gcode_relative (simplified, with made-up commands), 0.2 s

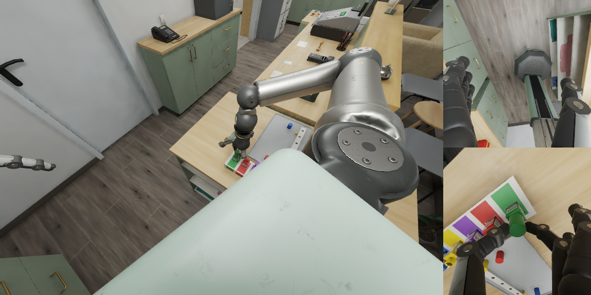R 352 -330 971, 6 -1 -100, 98 -21 6, 18, tips 0 -18 144, 23 78 145, 0 17 146, -23 78 145. L 491 269 1254, 0 0 -100, 0 -100 0, 126, tips 0 76 145, 23 -74 147, 0 -74 147, -23 -74 147. Base. Head -38 57. Camera 109 -43 1576, 43 -34 -84, -62 -79 0

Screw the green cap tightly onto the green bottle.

T1 G91 G1 X-0.1 Y0.3 Z0.0 A-0.1 B0.2 C-1.7 S3.5
